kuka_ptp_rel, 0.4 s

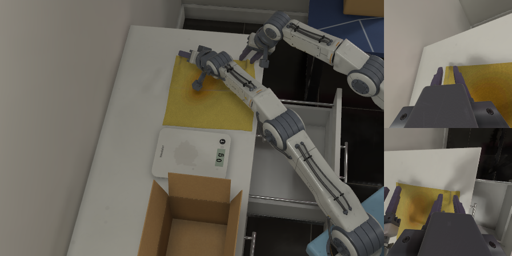R joints -16 59 36 0 61 61, 947 4 482, 39 11 -91, -63 -69 -36, 26. L joints -2 65 37 -1 24 -42, 1080 153 487, 80 -3 -60, -43 -72 -55, 26. Torso joints 528. Camera 32 790 1990, 46 -27 -85, -59 -81 -6

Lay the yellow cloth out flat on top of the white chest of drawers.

R: PTP_REL {A1 0.49, A2 -8.66, A3 8.13, A4 0.90, A5 0.12, A6 -6.14}
R: GRIP(35.9)
L: PTP_REL {A1 -0.31, A2 -12.63, A3 14.48, A4 -4.01, A5 1.17, A6 9.31}
L: GRIP(35.8)
